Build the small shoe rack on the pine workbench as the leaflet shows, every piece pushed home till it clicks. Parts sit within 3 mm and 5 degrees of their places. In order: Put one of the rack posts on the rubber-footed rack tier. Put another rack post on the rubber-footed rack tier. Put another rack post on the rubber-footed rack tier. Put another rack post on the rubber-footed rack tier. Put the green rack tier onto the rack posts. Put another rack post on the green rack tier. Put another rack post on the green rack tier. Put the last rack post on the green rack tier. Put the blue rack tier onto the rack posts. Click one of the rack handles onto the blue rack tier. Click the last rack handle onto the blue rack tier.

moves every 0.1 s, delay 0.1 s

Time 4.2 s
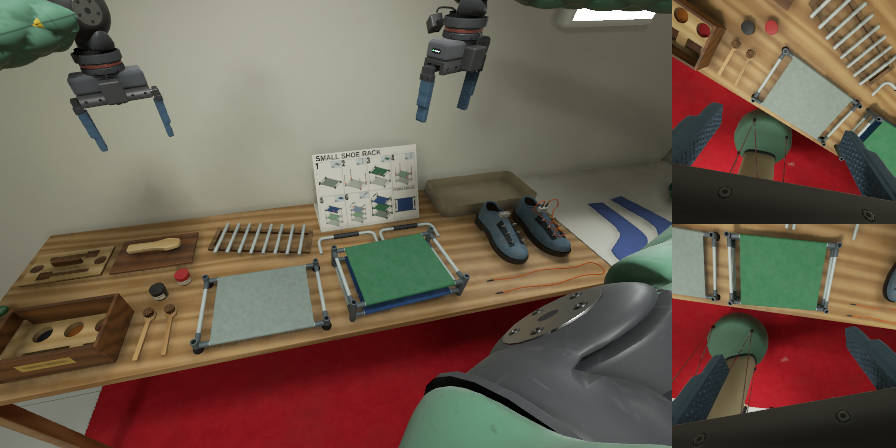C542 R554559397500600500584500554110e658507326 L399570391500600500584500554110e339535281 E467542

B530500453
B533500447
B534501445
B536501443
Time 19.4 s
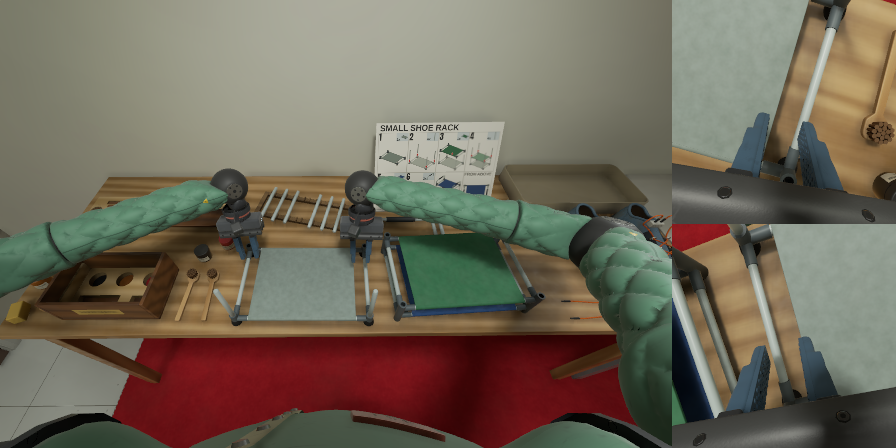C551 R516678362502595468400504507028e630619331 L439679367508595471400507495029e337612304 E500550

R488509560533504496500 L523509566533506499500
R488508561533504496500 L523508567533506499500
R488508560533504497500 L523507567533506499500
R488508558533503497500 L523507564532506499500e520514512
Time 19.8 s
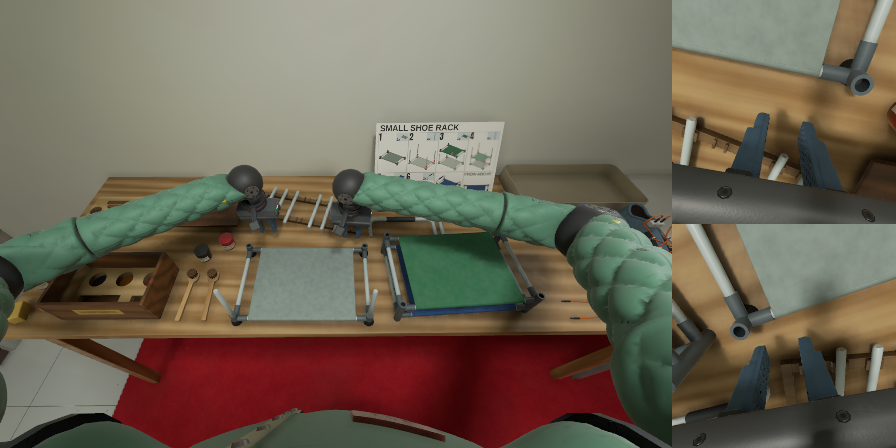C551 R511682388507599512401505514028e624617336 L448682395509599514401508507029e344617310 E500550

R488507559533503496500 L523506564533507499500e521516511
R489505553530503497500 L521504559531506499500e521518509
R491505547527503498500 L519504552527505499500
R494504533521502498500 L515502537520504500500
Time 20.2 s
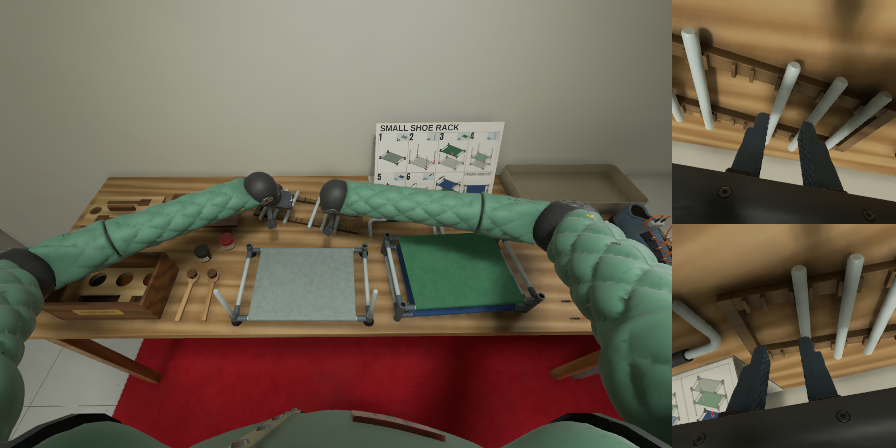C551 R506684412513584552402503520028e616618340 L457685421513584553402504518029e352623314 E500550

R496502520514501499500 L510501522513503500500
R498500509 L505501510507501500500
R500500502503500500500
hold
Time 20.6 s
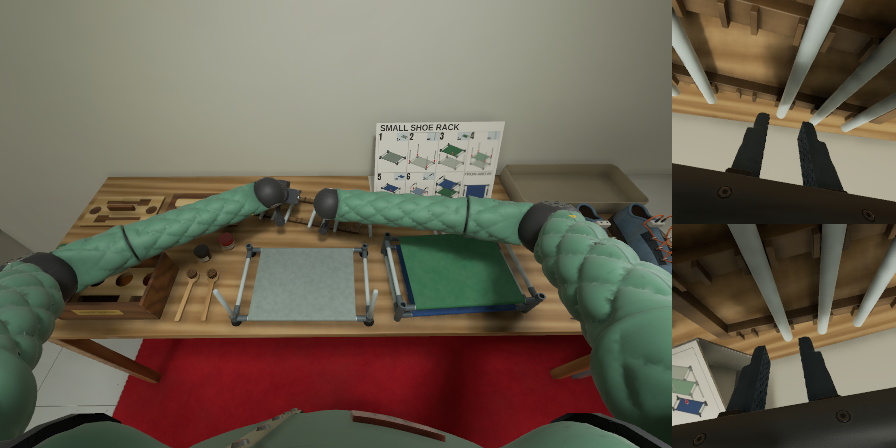C551 R504685422516571568403500523028e611620341 L461685432516572568403500523029e357627314 E500550

L501500499501500500500
hold
hold
R501506499 L501505499
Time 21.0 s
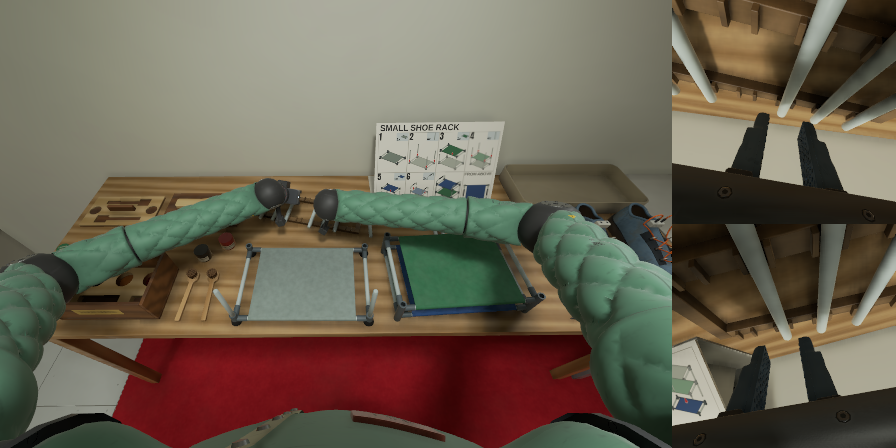C551 R504685422516571569403500523028e611620341 L461685433516571569403500523029e357628314 E500550

R501512499 L501511499
R501518498 L501518499
R500522498 L501522499
R500521497 L501520498500501500500e507506501
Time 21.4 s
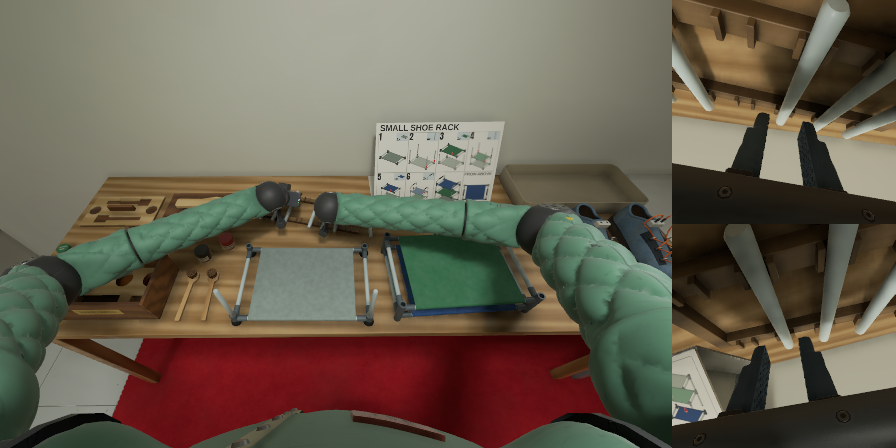C551 R504689422516571569403500523028e610622341 L461689433516571569403500523029e358630314 E500550

R500515498500500500472 L501514499500501500472e505503502
R501507499 L501507499e504501502
Le504501502
L501500499
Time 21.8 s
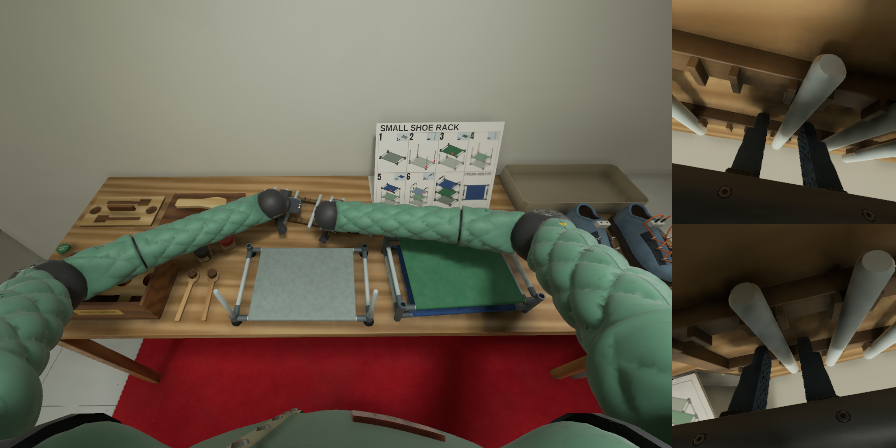C551 R504696422516571569403500523016e609625339 L461696433516571568403500524023e359632313 E500550

hold
hold
R500499499 L500499499
R501495499 L500494498
R502488497498500501500 L499488496498499499500
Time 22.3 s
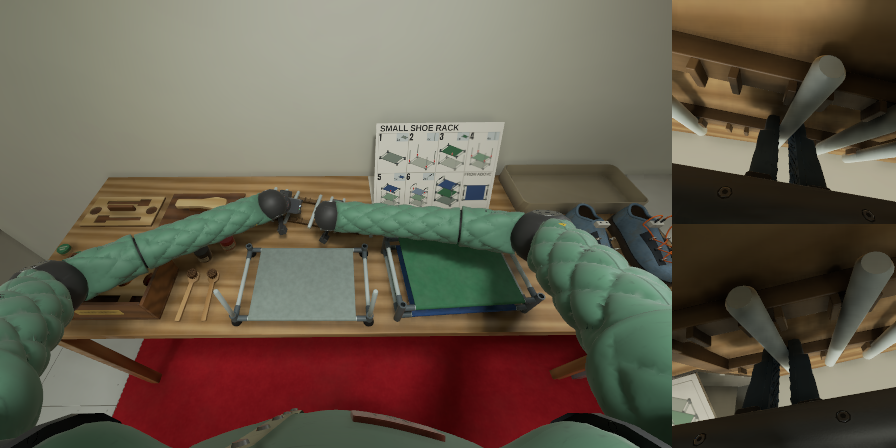C551 R504696422516571569403500523010e609625339 L461696433516571568403500523011e359632313 E500550

R505480489490501503500 L493480486490496499500
R509474479481502506500 L485475474479494499500e486473511
R515473467470502509500 L477473459467491499500e482465512
R519475457461502511500 L472475447459489498500e484468510
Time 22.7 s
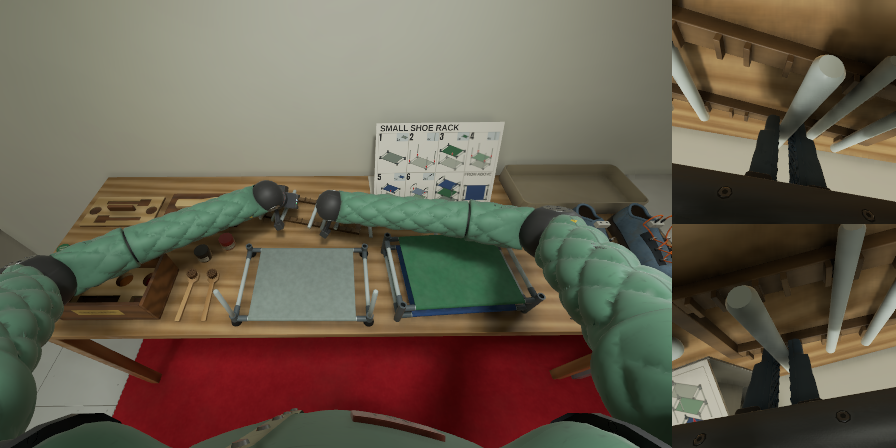C551 R506688418514580559403499524010e613621339 L458688427514580559402504518011e355626314 E500550

R520474452456503513500 L470474441454487498500e487473507
R519472450455503514500 L470474439453488497500e490479505
R519470449454503514500 L470471439452487497500
R519472450455503514500 L470472439452487497500
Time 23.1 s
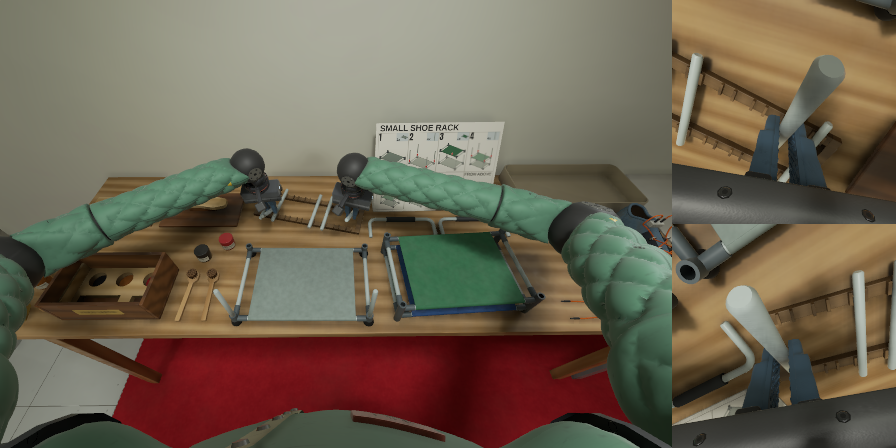C551 R513677400499600506404498529010e624616336 L446678405512599507401512496011e348615315 E500550

R518481453455503513500 L473477443453488497500
R516490459458502512500 L476487450455489498500
R510499472468501510500e496515493 L485497467466491499500e504501504
R506503483478501507500 L491502480477494499500e503494508
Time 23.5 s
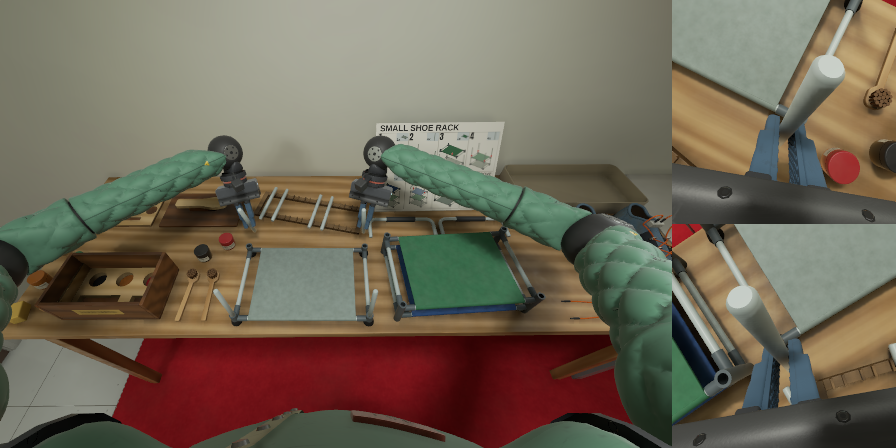C551 R520669381481584449406499534010e629620331 L435669383520584449404506473011e344613313 E500550

R503504492488501503500 L496502491488497499500e503494508
L499501496
hold
hold
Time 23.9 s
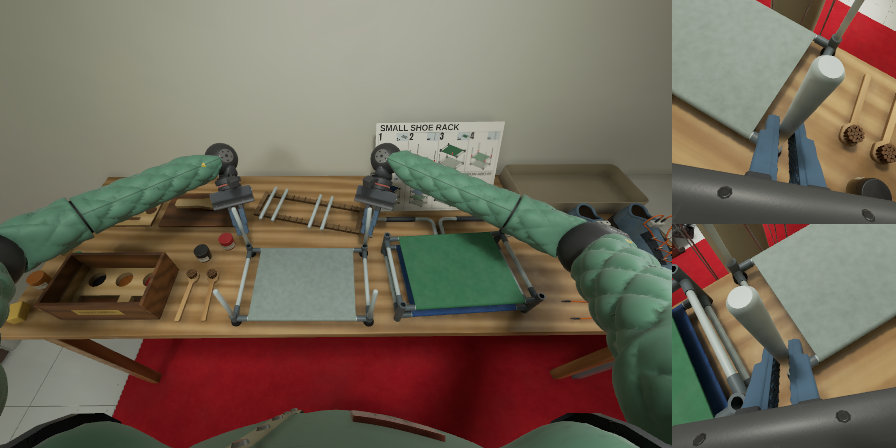C551 R521669377476570433406501535010e628623329 L433669377524570433406500467011e344610314 E500550

hold
R500502499 L500503499
R500504498500500501500 L500505499
R500506497 L500506499
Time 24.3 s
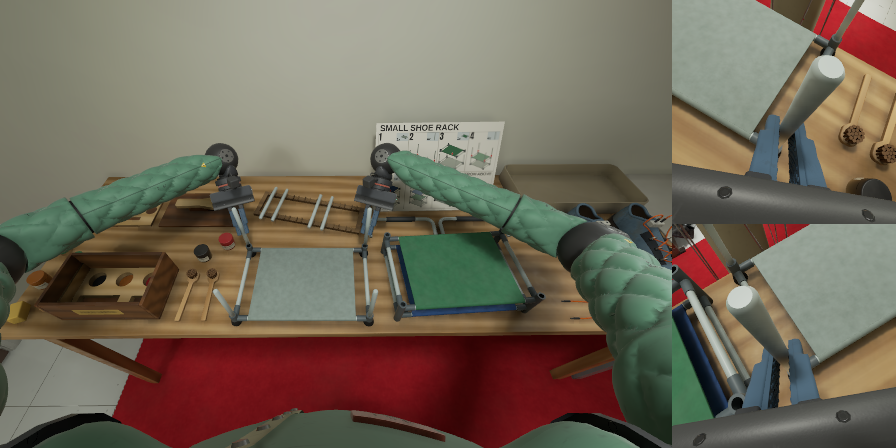C551 R521670377476571434406501535010e628623329 L432670377524570433406500467011e344611314 E500550

R500506498 L501506499
R500506499 L501507499
R501507499 L501507499
R501507499 L500507499
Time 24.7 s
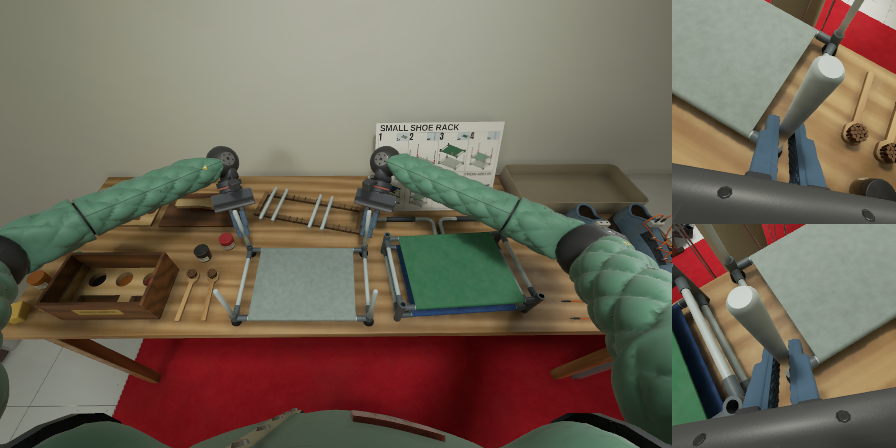C551 R521672377475570433406500535010e628624328 L432672377524570433406500467011e345612314 E500550

R501506499 L500506499
R501506499 L501506499
R501506499 L501506499
R500506499 L501506499
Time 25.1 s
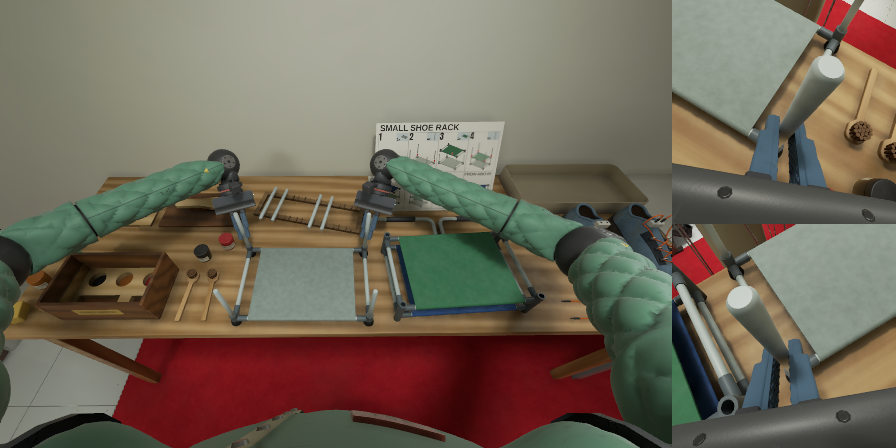C551 R521674377475570433406500535010e628625328 L432675377524570433406500467011e345612314 E500550

R500506499 L501506499
R500506498 L501506498
R501507498 L501506498
R501507498 L501507498
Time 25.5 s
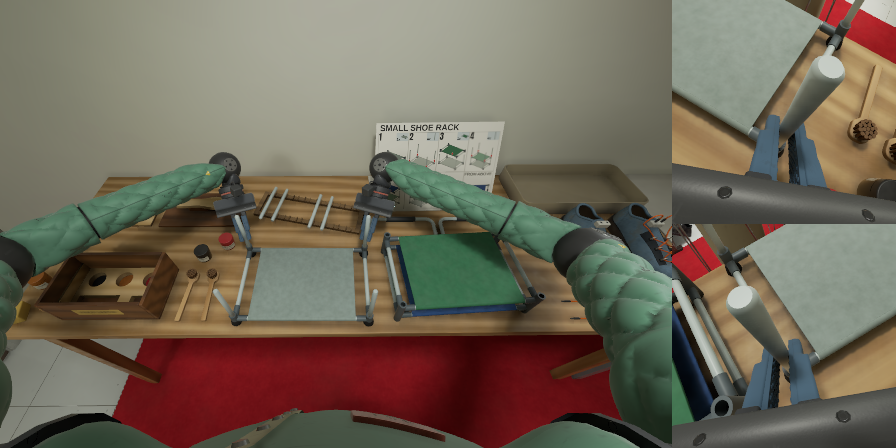C551 R521677377475570433406500535010e627626328 L433677377524570433406500467011e346613314 E500550

R500508498 L501508498
R500508498
hold
hold
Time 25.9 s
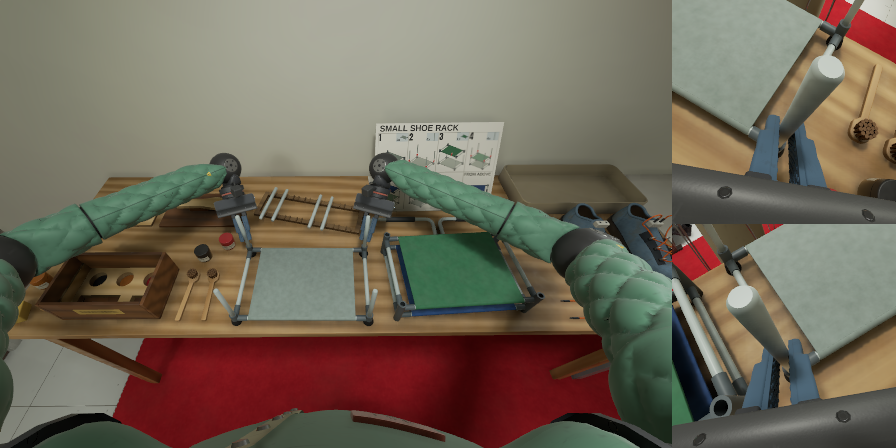C551 R521677377475570433406500535010e627626329 L432678378524570433406500467011e346614315 E500550

R500504498501500500510 L501504498501500500510
R501502499501500500514 L500501499501500500514
R501500499
L500496500
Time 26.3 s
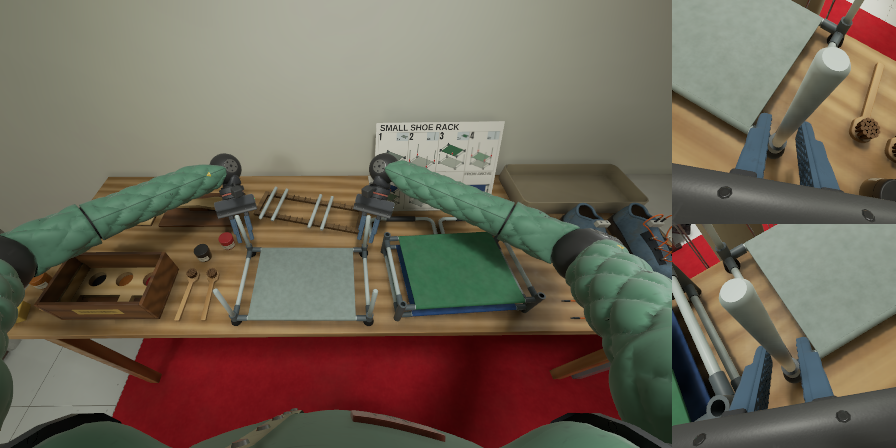C551 R521678377475571434406500535024e627626328 L432678377524570433406500467025e346614314 E500550

R502496503 L499496504
R505495509 L496494511
R508491519500502500500 L494487521500503499500e510484521
R512488526499504499500 L493478526500508497506e511469531
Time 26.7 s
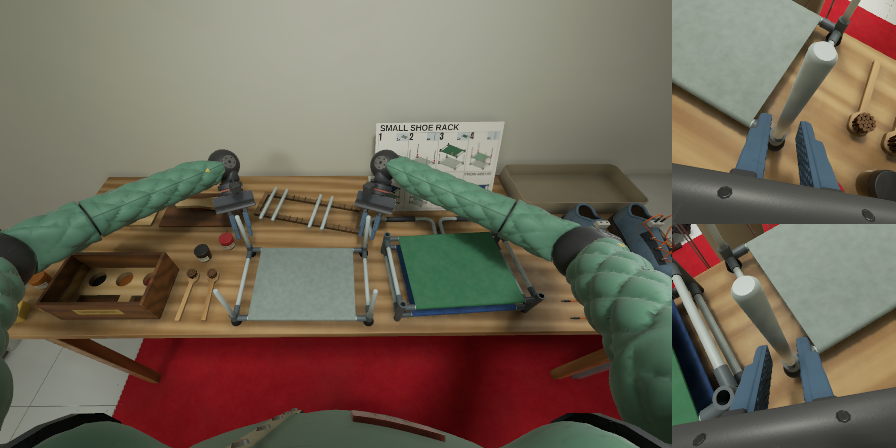C551 R522676380475571434406500535024e627626329 L431676381524571433406501467025e346613315 E500550

R517485523499510496500 L497464522502517493500e510456536
R523485513499517493506 L502455511503526490500e509452534
R532487500499525490500 L511449499503533487500e512462529
R538491491499529488500 L520451492503537485500e516474525
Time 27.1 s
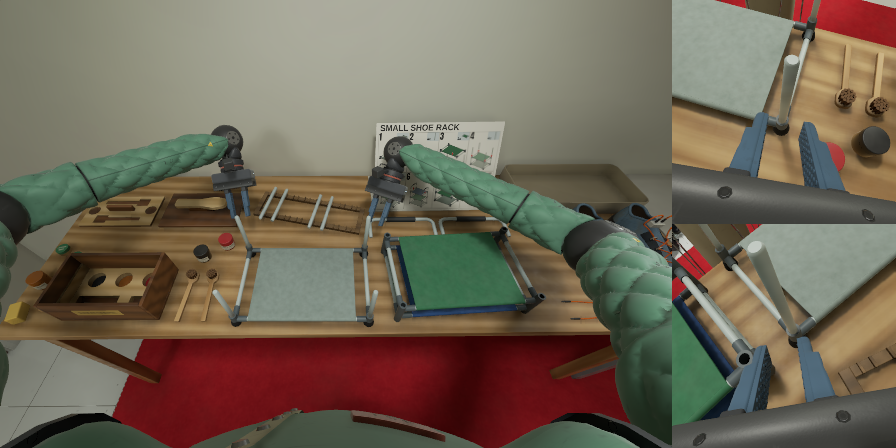C551 R530670387469572438414507551030e630621328 L431661388512570430401512495031e349596326 E500550

R544497486498532486500 L533463486503540484500e521470529
R545500485498533486500 L542479484503540484500e528459536
R547502486498533487500 L549495483503539484500e536454540
R547503487498532487500 L551506482503538484500e542458539
